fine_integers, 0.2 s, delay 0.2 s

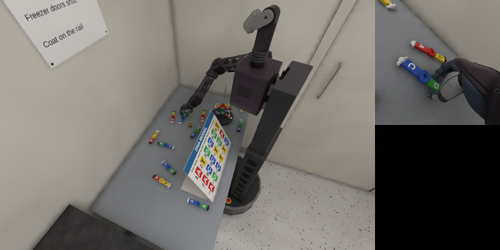R 485 4 773, 0 0 -100, 98 22 0, 31, tips 13 18 105, 20 61 105, 6 61 105, -8 34 56, -19 34 49. Base. Camera -149 716 1752, 43 -49 -76, -79 -61 -5
48463,435,77260,19653,24495,-5,3059,1269,1769,10479,2021,6061,10513,575,6114,10543,-846,3356,5555,-1857,3375,4914,0,0,0

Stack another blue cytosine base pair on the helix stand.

48459,371,77303,19653,24503,0,2038,1269,2369,10479,2021,5661,10513,575,5614,10543,-848,3350,5557,-1757,3275,5014,20,-6,4
